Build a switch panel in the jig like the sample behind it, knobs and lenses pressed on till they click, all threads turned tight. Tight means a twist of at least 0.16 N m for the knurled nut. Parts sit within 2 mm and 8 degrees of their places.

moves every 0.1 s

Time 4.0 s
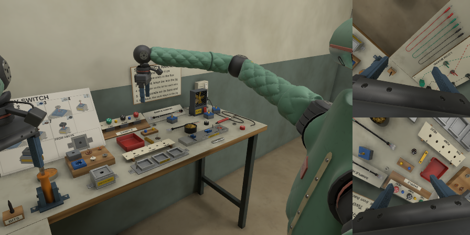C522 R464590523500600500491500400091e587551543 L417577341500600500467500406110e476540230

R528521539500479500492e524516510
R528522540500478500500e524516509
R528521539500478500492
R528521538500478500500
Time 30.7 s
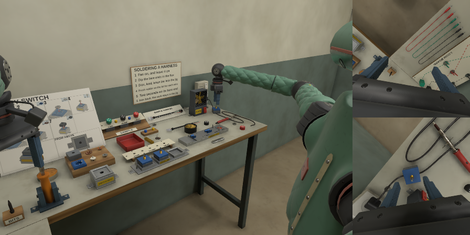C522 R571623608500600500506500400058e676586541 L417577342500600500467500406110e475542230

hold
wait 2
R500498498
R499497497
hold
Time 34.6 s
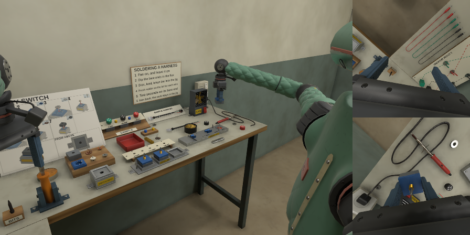C522 R572614591500600501507501400047e682589538 L417577341500600500467500406110e475542230

R482499447499496500500
R476500446499494500500
R473499448499494500500
R473499449499494500500e482493508
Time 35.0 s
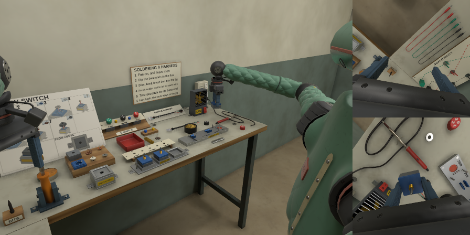C522 R561614570500600500515500401047e681588538 L417577341500600500467500406110e475542231

R472498450499493500500e480493509
R472498451500493500500e477491510
R471498451500494500500
R471499450499494501500
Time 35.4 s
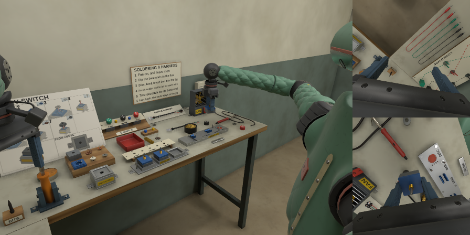C522 R549614549500600500524500403047e674585542 L417577342500600500467500406110e475542231

R471498450499494501500
R471498451500493500500
R471498451500493500500
R471498450500493500500
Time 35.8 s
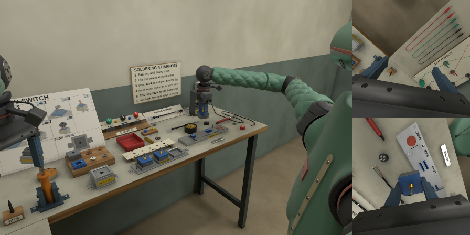C522 R536614529500600500533500406047e661579546 L417577342500600500467500406110e475541231

R471498450499494500500
R472498452499494500500e457482508
R472498451500494501500e453479506
R472497451500494501500
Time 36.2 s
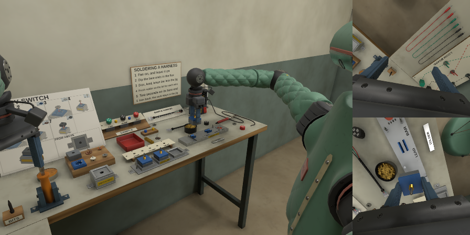C522 R523614509500600500542500409047e645572549 L417577342500600500467500406110e475542231

R472498450500493500500
R471498451500493500500
R471499452499494500500
R472499452499494501500e445480496
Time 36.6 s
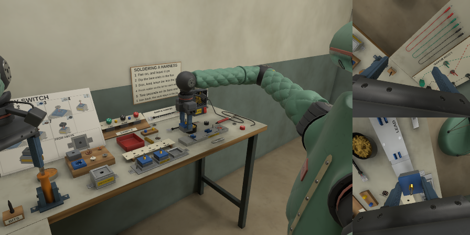C522 R512614491501600500549500413047e623565550 L417577342500600500467500406110e475542231

R472500451500493501500
R474503454500494501500
R481512466500495500500
R489519480500496500500
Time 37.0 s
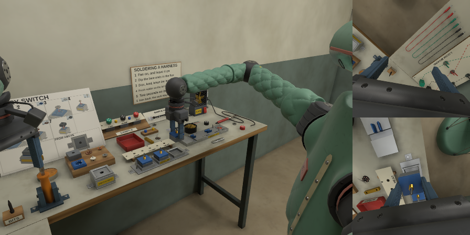C522 R500618472500600501557500418047e603559548 L417578341500600500467500406110e475541231

R496518492
R501514498
R502506500
hold
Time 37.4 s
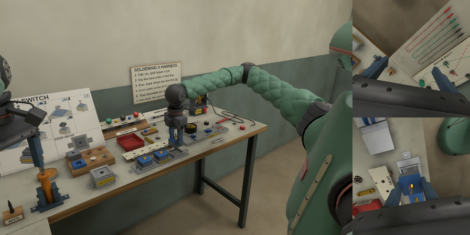C522 R500624471500600500558500419047e600561548 L417577341500600500467500406110e475541230

hold
hold
hold
hold
R501499501
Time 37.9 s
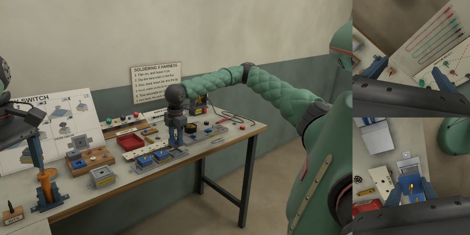C522 R500624471500600500558500419047e600561548 L417577341500600500467500406110e475541230

R502499501
hold
hold
hold
R500509499e495501500
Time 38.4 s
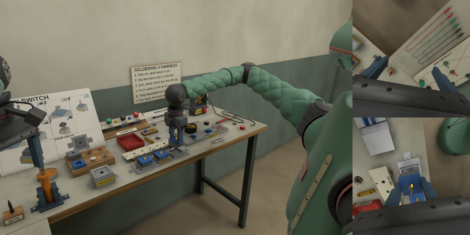C522 R500624471500600500558500419047e600561548 L417577341500600500467500406110e475541230

R500518499500499500500e492504499
R500519499
R500515499
R501512499
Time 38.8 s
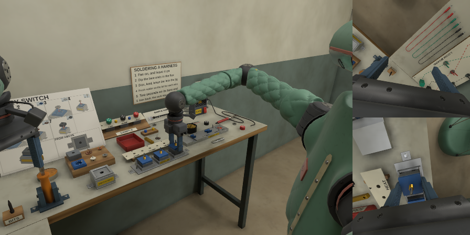C522 R500632471500600500559500419047e599563548 L417577341500600500467500406110e475541230

R501510500
R501505500
hold
hold
R501499499500500500511
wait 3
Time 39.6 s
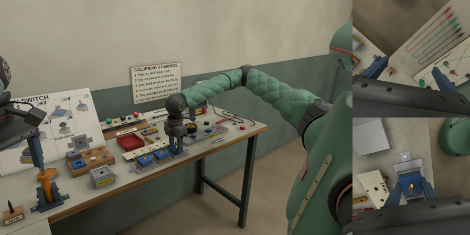C522 R500635471500600500559500419047e599564548 L417577341500600500467500406110e475541230

hold
hold
hold
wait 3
R501487500
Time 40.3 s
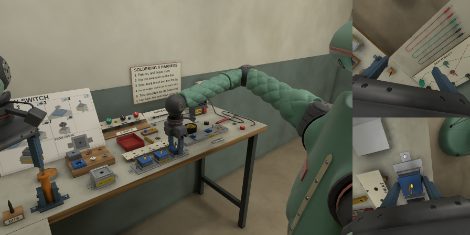C522 R500635471500600500559500419058e599565548 L417577341500600500467500406110e475541230

R500476500500500500504
R496470500e495488498
R488472500500501500508
R471479505
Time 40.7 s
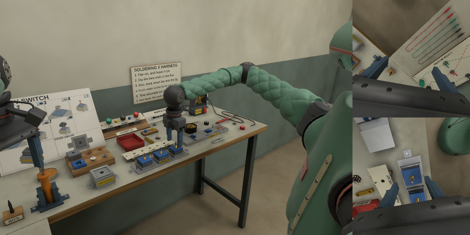C522 R497624471500600500559500419066e598560547 L417577341500600500467500406110e475541230

R455490511500500500504
R449497514e462495489
R451499513e463494488
R461503511
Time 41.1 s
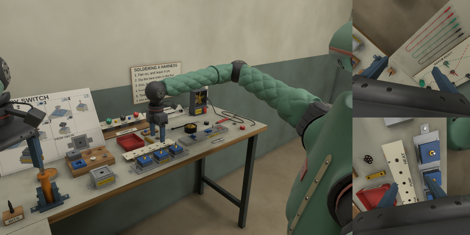C522 R477622477501600500559499419070e584557543 L417578341500600500467500406110e475541231

R475510507
R488512504
R496511501
R501507500
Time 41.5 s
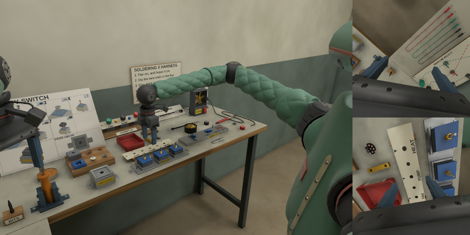C522 R470627479501600500558499419070e579559542 L417577341500600500467500406110e475541230

hold
hold
hold
R500507499
R500515499
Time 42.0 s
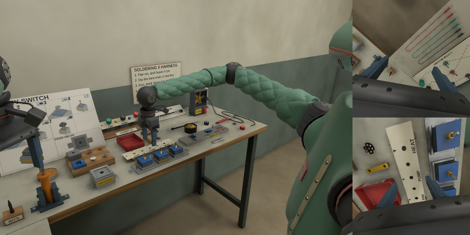C522 R470628479500600500559500419070e579560542 L417577341500600500467500406110e475541230

R500519499
R501517500
R501512500e493504498
R501508499
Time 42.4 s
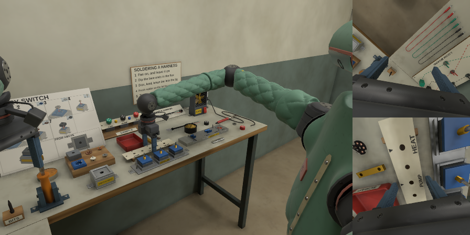C522 R470636479500600500559500419070e578563542 L417577341500600500467500406110e475541230

hold
hold
R501499500500500500460
R501499500500500500460
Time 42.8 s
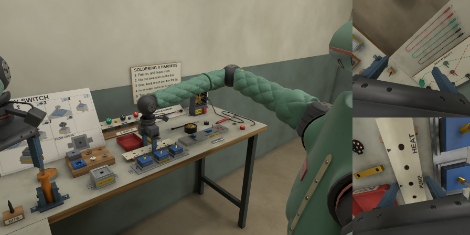C522 R470637478500600500559500419070e578563542 L417577341500600500467500406110e475541230

R501499500500500500460
R501498500500500500460
R501498500500500500490
R501498500500500500490
R501499500500500501490
hold
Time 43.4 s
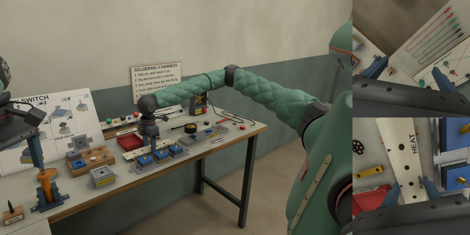C522 R470637479500600500559500419058e578563542 L417577341500600500467500406110e475541230

R501498499500500500500
hold
hold
hold
R501488500
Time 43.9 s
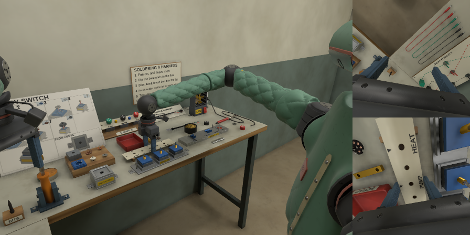C522 R470637478500600500559500419058e578563542 L417577341500600500467500406110e475541230

R500478497
R496473483
R494473469e474487487
R500472462e476485487
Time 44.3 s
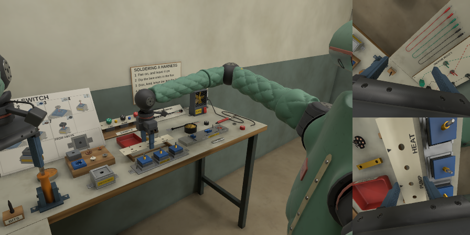C522 R468628472500600500559500419058e574559540 L417577341500600500467500406110e475541230

R511472461e485486491
R526474473e501491499
R537479485e514495505
R535491494e516501507
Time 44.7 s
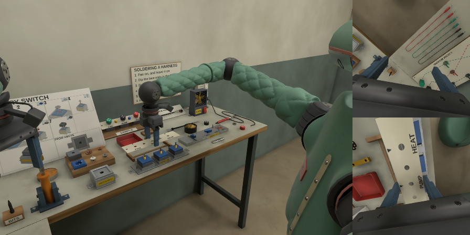C522 R477618460500600500559500419058e576553539 L417577341500600500467500406110e475541230

R524503498e509506505
R511509500e501507502
R504511500e497506500
hold
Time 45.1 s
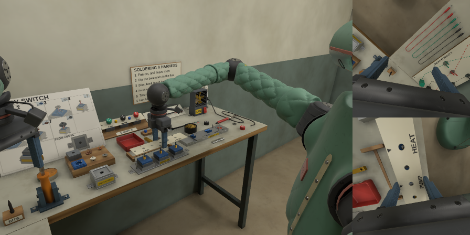C522 R483621459500600500559500419058e579555541 L417577341500600500467500406110e475541230

hold
hold
R501499500
hold
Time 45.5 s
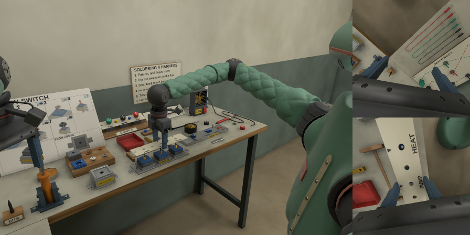C522 R483621459500600500559500419058e579555541 L417577341500600500467500406110e475541230

hold
hold
R501499500
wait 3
R501505500
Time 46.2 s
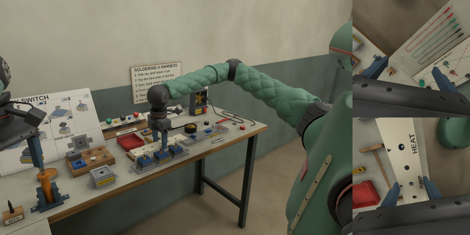C522 R483622459500600500559500419058e579555541 L417577341500600500467500406110e475541230

R502511500
R502511500500501500500
R502508500
R501507500
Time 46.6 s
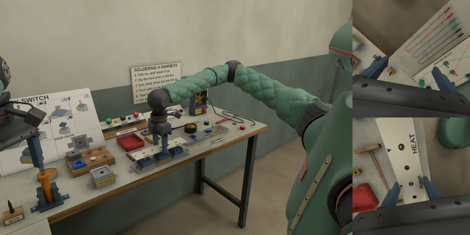C522 R483626459500600500558500418058e579558541 L417577341500600500467500406110e475541230

R501508500
R501507500
R501507500
R501506500
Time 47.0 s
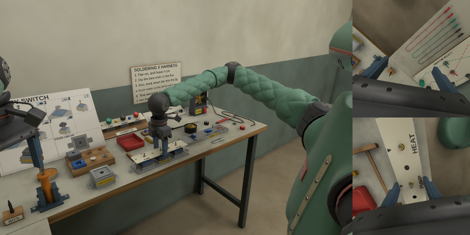C522 R483630459500600500558500418058e578560541 L417577341500600500467500406110e475541230

R501505500
R501503500
hold
hold
R501499499500500500510
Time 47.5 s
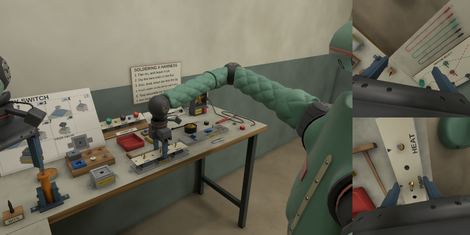C522 R483632459500600500558500418058e578560542 L417577341500600500467500406110e475541230

hold
R501498500
hold
hold
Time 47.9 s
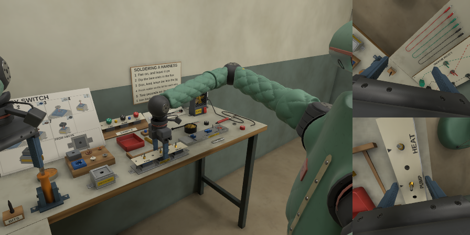C522 R483632459500600500558500418068e578560541 L417577341500600500467500406110e475541230

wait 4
R502498500
hold
hold
hold
R501488499e495495497
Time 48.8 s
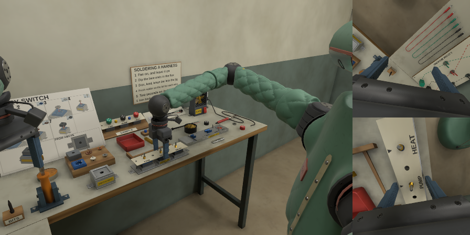C522 R484632459500600500558500418068e578560542 L417577341500600500467500406110e475541230

R501478500500502500500e498490498
R500472503500516500500e500488498
R500473507500531500496
R499479517500540500500
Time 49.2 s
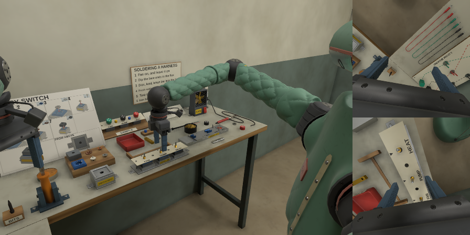C522 R483622460500600500538500408065e580555541 L417577341500600500467500406110e475541230

R498487527500544500497e510498503
R498494532500544500500e512499504
R498496532500545500497e512500504
R498498531500544500500e509503503
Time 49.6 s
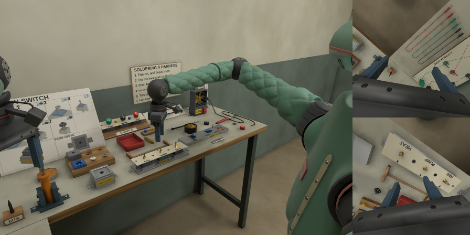C522 R482618473500600499474500403059e587554543 L417577341500600500467500406110e475541230

R498499532500545500500e509503503
R497498532500545500500e509501503
R497498531501544500495e506501502
R498499531501544500500e506502502
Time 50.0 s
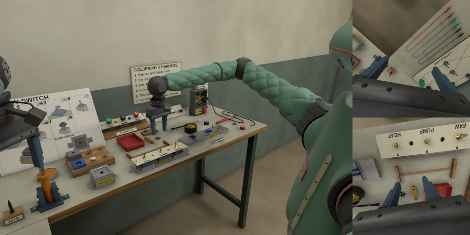C522 R481618486500600499420500440054e593555545 L417577341500600500467500406110e475541230

R498499531500544500500e504502501
R497498531500543500500e503502501
R497498531500544500495e502503501
R497499531501545500500e502501501
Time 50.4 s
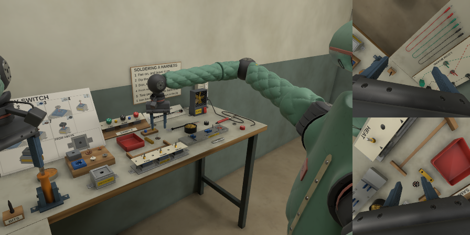C522 R479618500500600499400500501049e598555546 L417577341500600500467500406110e475541230

R497499531501545500500e500500500
R497498530500543500500e500500500
R497498531500543500495e499501500
R496499532501538500500e498502500
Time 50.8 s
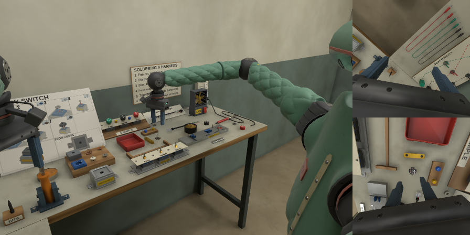C522 R478619514500600499421501561044e601555547 L417577341500600500467500406110e475541230

R495499533501530500496e495501499
R494498539500517500500e494502499
R491498547500506500496e492502499
R490499550e487502498
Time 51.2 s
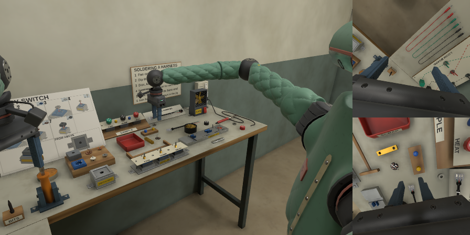C522 R475619531500600499442501581036e601556547 L417577341500600500467500406110e475541230

R488500551
R488503550
R489508544
R493517529501500501500
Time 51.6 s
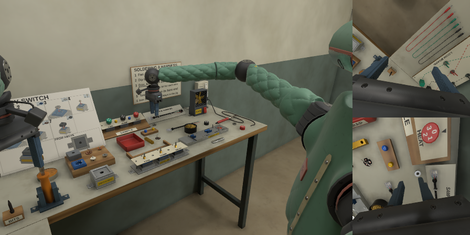C522 R470621553501600499442501581036e597558547 L417577342500600500467500406110e475541230

R497524512501500501497e487507498
R500521502
R500513498
R501505498
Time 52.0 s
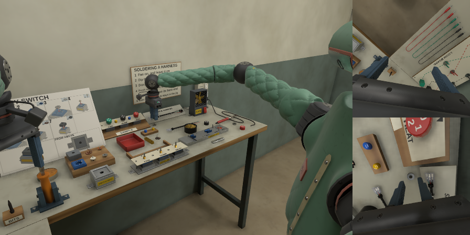C522 R469630556500600499442500581033e596560547 L417577342500600500467500406110e475541230

hold
hold
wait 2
R500498498
hold
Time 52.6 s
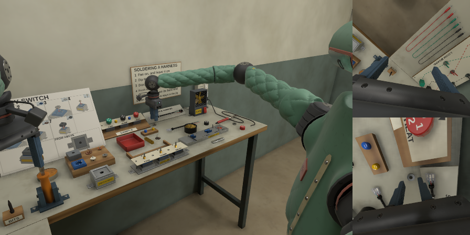C522 R469631556500600499442500581033e596561547 L417577342500600500467500406110e475541230

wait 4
R501497498
hold
hold
hold
R500505499
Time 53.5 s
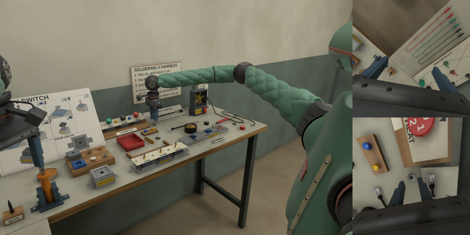C522 R469631556500600499442500581033e596561547 L417577342500600500467500406110e475541230

R500513499
R501516499
R501514499
R501510499
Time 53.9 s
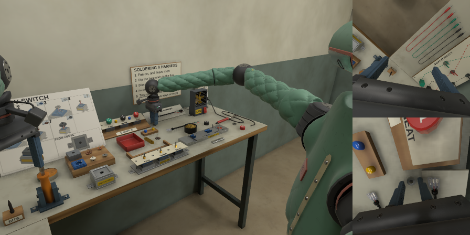C522 R469637556500600499442500581033e595563547 L417577342500600500467500406110e475541230

R501506499
hold
hold
R501498499500500500468
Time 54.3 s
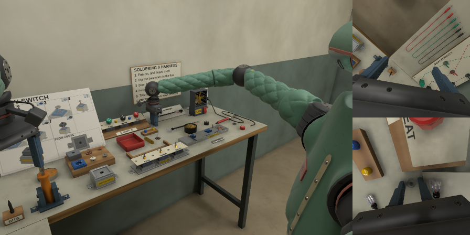C522 R469639556500600500442500581033e595564547 L417577341500600500467500406110e475541230

hold
hold
hold
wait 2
R500486499
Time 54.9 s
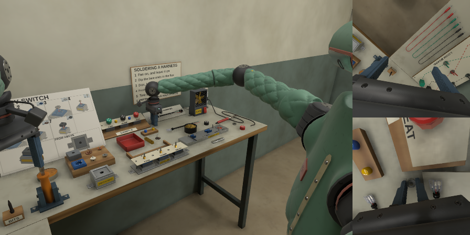C522 R469639556500600499442500581022e595564547 L417577342500600500467500406110e475541230

R500473498e492491497
R501458497e493486497
R502450493e495483496
R506453479
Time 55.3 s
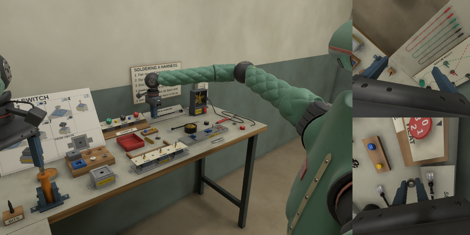C522 R469624555499600499442500581022e597558547 L417577342500600500467500406110e475541230

R509464464
R508477457
R506487456500498499500
R504493462500487499500e490495497
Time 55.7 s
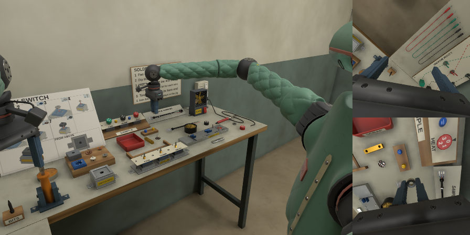C522 R472614538500600500441500581022e599555546 L417577341500600500467500406110e475541230

R502495470500475500500e489495497
R501495474499465500500
R501496474499457500500
R500496474500453500500e486501497
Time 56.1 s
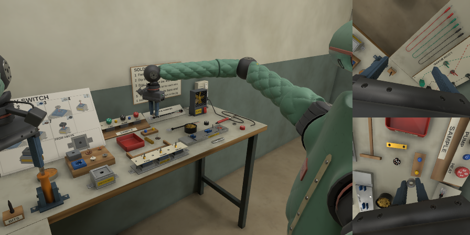C522 R472612526500600500410500543022e598555546 L417577341500600500467500406110e475541230

R499497474500453500500e487500497
R499496474500453500500e486500497
R500497474499453500500e486501497
R500497475499454500500e486501497
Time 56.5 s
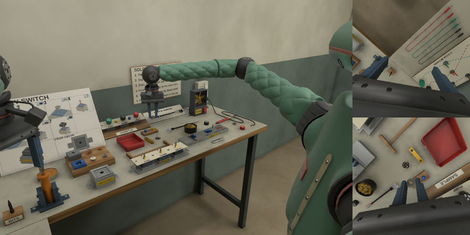C522 R472612517500600500401500484022e595554545 L417577341500600500467500406110e475541230

R500497475500453500500e486502497
R499496474500453500500e484501496
R499497473500452500500e484501496
R499497475500454500500e484501496
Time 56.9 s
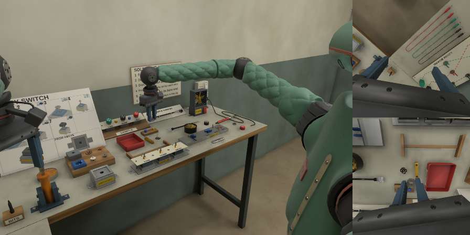C522 R471611505500600500442500419022e592554545 L417577341500600500467500406110e475541230

R500497475500454500500e484501496
R500497475499454500500e484503496
R499497475499453500500e483501495
R499497474500452500500e483501495
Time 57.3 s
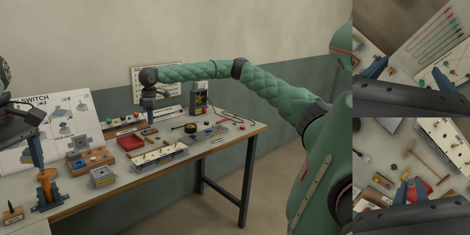C522 R470611494500600499508499400022e587554543 L417577341500600500467500406110e475541230

R500497475500454501500e483502495
R500497476500454501500e483503495
R500497475500453500500e481502494
R499497475500454500500e481502494
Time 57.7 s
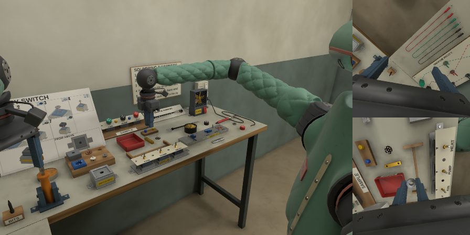C522 R470610484500600500570500428022e582554542 L417577341500600500467500406110e475541230

R499497475500454500500e481503494
R500497475500453500500e480503493
R500497474500452500500e481502493
R500497475499452501500e480503492
